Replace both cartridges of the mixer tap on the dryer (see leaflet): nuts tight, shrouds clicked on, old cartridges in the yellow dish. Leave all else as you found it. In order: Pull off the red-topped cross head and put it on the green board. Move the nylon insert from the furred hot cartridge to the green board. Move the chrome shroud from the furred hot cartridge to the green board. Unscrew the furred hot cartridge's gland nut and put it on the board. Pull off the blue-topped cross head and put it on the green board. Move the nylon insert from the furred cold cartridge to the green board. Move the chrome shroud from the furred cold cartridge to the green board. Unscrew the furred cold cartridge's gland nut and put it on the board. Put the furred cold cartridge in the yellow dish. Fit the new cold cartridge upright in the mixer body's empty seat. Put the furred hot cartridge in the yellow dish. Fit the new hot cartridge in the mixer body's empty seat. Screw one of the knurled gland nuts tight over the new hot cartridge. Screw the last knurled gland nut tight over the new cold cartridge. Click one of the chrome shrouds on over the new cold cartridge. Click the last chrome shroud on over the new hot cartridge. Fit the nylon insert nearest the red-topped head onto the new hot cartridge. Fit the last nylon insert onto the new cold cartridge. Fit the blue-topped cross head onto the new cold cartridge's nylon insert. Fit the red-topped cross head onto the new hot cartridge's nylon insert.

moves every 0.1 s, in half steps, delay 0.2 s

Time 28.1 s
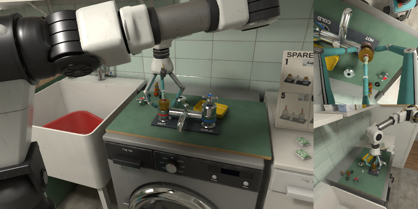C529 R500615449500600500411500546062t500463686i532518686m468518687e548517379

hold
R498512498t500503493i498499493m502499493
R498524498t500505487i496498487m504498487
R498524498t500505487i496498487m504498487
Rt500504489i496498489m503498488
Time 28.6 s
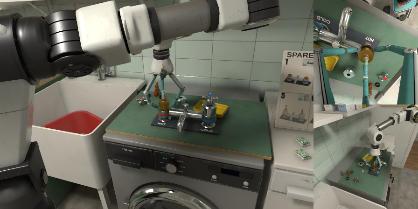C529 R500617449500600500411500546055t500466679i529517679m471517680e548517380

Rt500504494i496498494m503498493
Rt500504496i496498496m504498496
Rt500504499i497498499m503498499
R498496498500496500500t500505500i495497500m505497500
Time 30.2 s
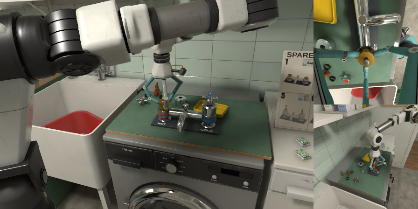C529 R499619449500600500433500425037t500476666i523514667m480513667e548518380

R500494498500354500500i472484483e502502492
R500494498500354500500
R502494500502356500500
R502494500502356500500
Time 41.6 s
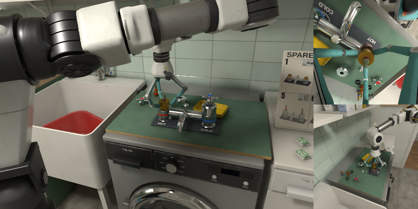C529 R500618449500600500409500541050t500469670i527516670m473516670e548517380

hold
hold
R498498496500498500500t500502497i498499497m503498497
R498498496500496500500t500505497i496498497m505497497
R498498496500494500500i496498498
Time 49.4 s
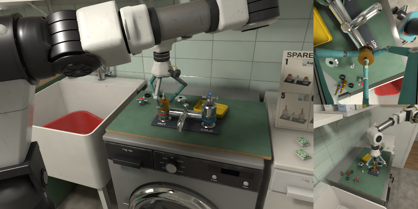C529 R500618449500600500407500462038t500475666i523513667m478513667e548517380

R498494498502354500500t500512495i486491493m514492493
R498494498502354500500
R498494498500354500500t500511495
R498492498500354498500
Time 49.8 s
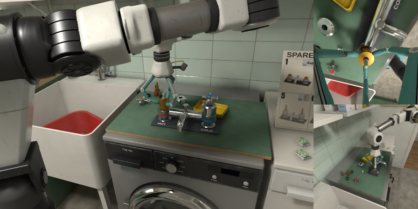C529 R500618449500600500472500404038t500476666i522513667m478513667e548517379

R498492498502354500500
R498492498502354500500e500502494
R498492498502354500500
R498492498500354500500
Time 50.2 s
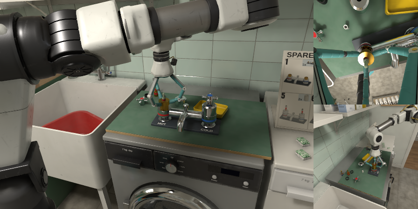C529 R500618449500600500558500418038t500475666i522513667m478513667e548517379

R498492498500354500500
R498492498500354500500
R498492498500354500500
R498492498500354500500
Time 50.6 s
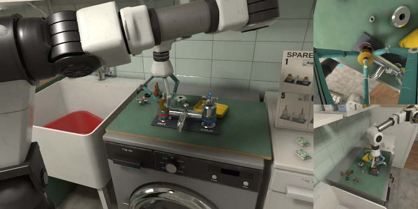C529 R500617449500600500600500494038t500475666i522513667m478513667e548517379

R498492500500354500500e502502496
R498490500500354500500e502504494
R498490500500356500500
R498496498500364500500
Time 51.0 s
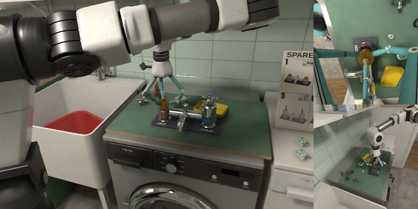C529 R500617449500600500566500575038t500475666i522513667m478513667e548517379

R498498498498404500500
hold
R498498496500484500500
R498498496
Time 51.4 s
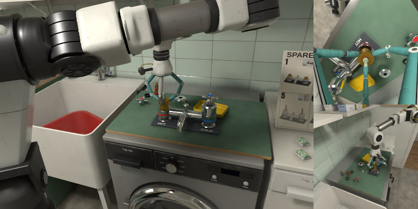C529 R500616449500600500509500600038t500475666i522513667m478513667e548517379

hold
Rm515491492
R498494498
R498478498
R498460498
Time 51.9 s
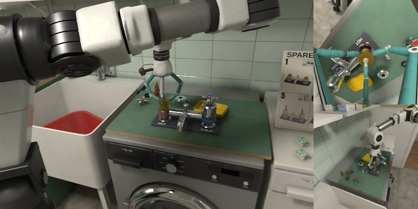C529 R500617449500600500508500600038t500475666i523513667m478513667e548517379

R498440498
R496430498500502500500
R490434501500512500500
R477448509500524500500
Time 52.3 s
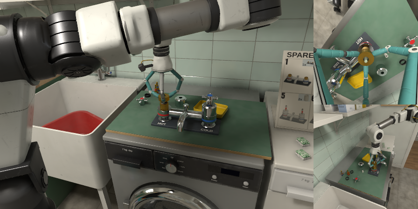C529 R500610449500600500508500600038t500475666i523513667m478513667e548515377

R459468522498540500500
R442488532498554500500
R432512538500572500500
R430530536500586500500i485493493
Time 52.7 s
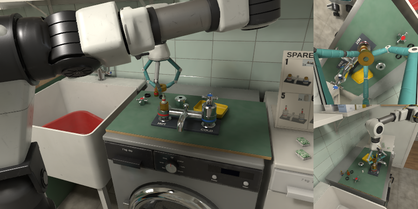C529 R495602452500600500524500597038t500475666i523513667m478513667e548519383

R438542530502594500500
R446550525500596500500
R457556521502596500500
R463564518500596500500
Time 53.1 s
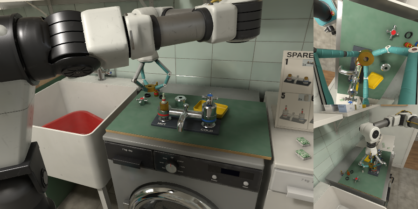C529 R484607458500600500570500572038t500475666i522513667m478513667e544529395

R469574514502596500500
R473582510502596500500e486530525
R480590507502588500500e487528521
R486590503500574500500e489526517
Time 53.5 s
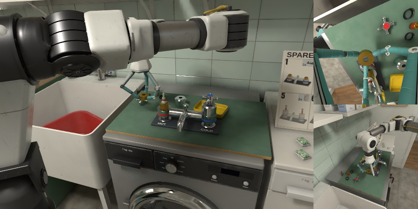C529 R477620462500600500598500521038t500475666i522513667m478513667e541537402

R492576502500550500500t500510496i485492492m515491491
R496554500
R498528498502508500500
R498510496502502500500
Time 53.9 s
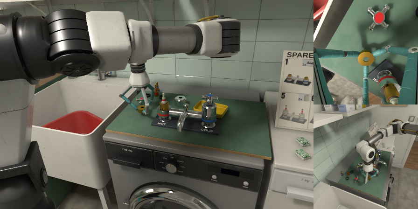C529 R475635463500600499598500479038t500475666i522513667m478513667e539541405

hold
hold
Rt500508497i488495495m511493494
R498496498t500503499i496498499m504498499
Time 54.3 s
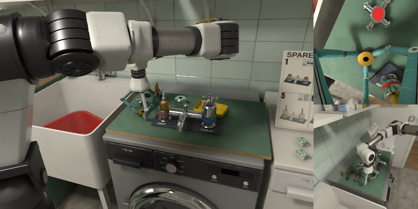C529 R475638463500600500597500477038t500475667i523513667m478513667e539542405

Rt500499500i500500501m500500501
Rt500499500i501500500m499501500
R498496498t500498500i501501500m498501500
R498492498t500498499i502501499m498501499
R498476498500502500500t500496503i503502502m497502501
R500454496500504500500t500497503
R506424494500510500500m498501503
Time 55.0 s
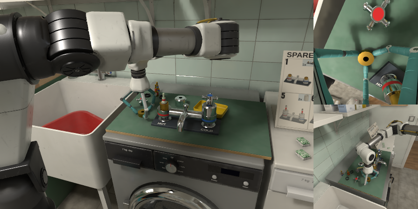C529 R475637463500600500597500477044t500472667i525514667m476514667e539541405

R517402489500516500500
R535392482500524500500
R552392475500528500500
R570400468500534500500
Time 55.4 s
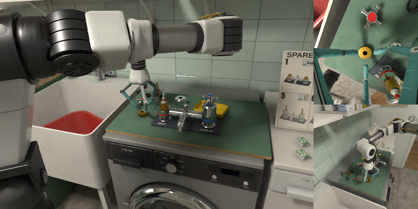C529 R477624462500600500596500471049t500469670i527515670m473516670e542535400

R582410463498538500500m499500500
R593424460498542500500
R599434458498546500500e518428401
R605446454500546500500e510430396
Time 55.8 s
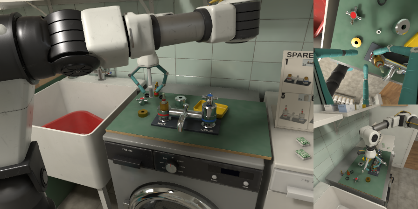C529 R490607457500600500587500451049t500469670i527515670m473516670e547521386

R607454452500546500500e504436398
R611464451500544500500e498442402
R613472451500542500500
R615482451500538500500
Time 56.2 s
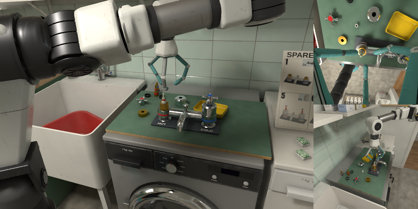C529 R509598449500600500570501429050t500469670i527515670m473516670e548509368

R613492451500534500500
R603504456500526498500
R589514461500522498500
R562524474498514498500
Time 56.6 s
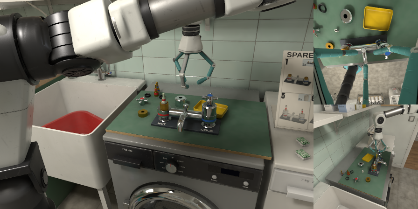C529 R530596441499600500551501414050t500469670i527516670m473516670e546502353

R535528484500510500500
R512520493e504512502
Re504512502
R498500498
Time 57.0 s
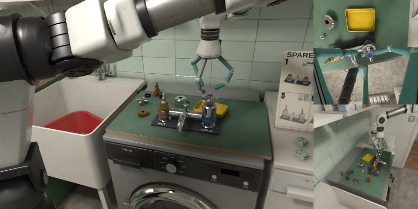C529 R541600436499600500544500410050t500469670i527515670m473516670e546501350

hold
hold
hold
hold
R496498502
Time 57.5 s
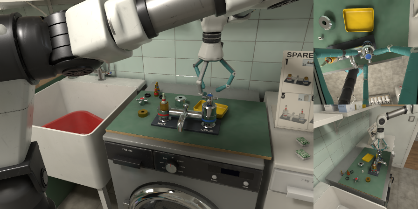C529 R541601436500600501543501410050t500469670i527515670m473516670e546502350

hold
hold
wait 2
R498512498500510500500t500501499i498499499m502499499
R500528496498518500500t500505497i493496497m507496497
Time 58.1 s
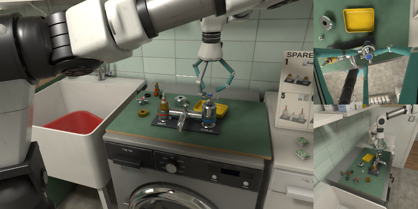C529 R541601437500600500543501410050t500469670i527515670m473516670e546502350

R500540496498516498500t500502499i498499499m502499499
R500544498t500506496i494496496m507496495
R498540496t500498500i503502500m497502500
R498532492
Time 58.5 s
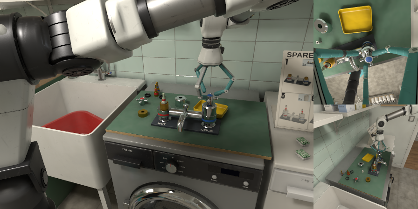C529 R541607436500600499536499407041t500473668i523513667m477513668e547503352

R500518492
hold
hold
hold
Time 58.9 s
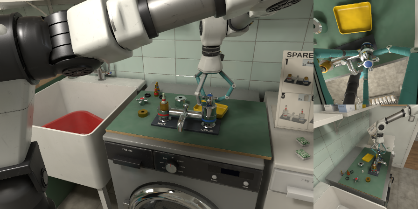C529 R542612435500600500536500407046t500471668i525515667m474515668e547503353

R498498494t500503500i498499500m503498500
R501498488t500505500i496498500m505497500
Rt500505500
Rt500505500i496497500m505497500
Rt500505500i496497500m505497500
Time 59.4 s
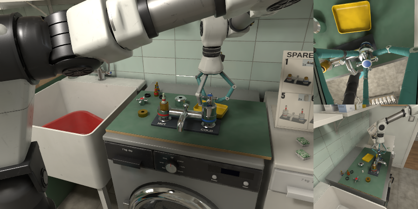C529 R542612434500600500536499407037t500475668i522513667m479512668e547503352

Rt500505500i496497500m505497500
Rt500505500i496498500m505497500
Rt500505500i496498500m505497500
Rt500505500i496498500m505497500
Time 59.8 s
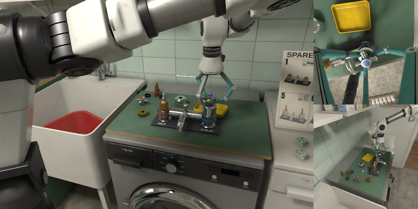C529 R542612434500600500536500407025t500482668i517510667m484509668e547503352

Rt500500499i496498500m500500499
Rt500502499i498499499m503498498
R498494498t500504497i495498497m506496496
R498480498t500506497i495498497m507496496
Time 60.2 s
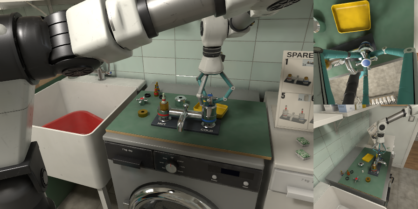C529 R542612434500600500536500407022t500483668i515509668m485508668e547503352

R498462498i495497497
R502452496500502500500t500504498e497498484
R507454490500504502500
R524466475500506502500t500505498m507496497
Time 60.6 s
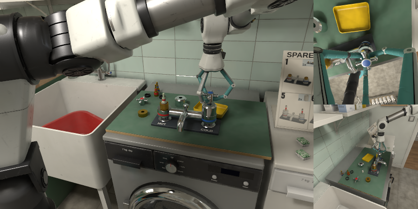C529 R542607434501600500536500407020t500484667i515509667m486508668e546501350

R543480459500510500500i494496496m508496496
R564500440500516500500t500506497i493496496m508495496
R576516431500520500500
R583532425500526500500e493508455
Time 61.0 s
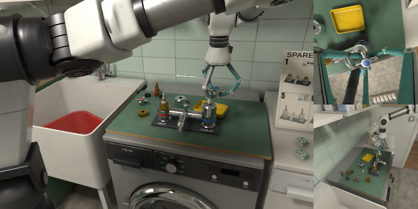C529 R549603428500600500530500405020t500484667i515508667m486508667e544499343

R583544425500530500500
R579558427500534498500
R574568430500534498500
R566580440500530498500
